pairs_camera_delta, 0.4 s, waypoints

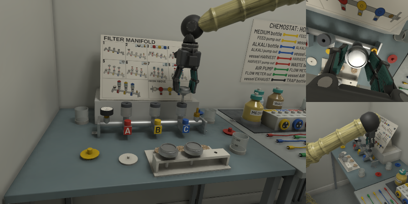R 127 -57 791, -9 95 30, 97 2 23, 56. Camera 362, 8 -95 -29

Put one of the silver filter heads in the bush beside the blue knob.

position x=+0 y=+2 z=+1 rotation rx=+0.1 ry=+0.1 rz=-0.4 grip=-5
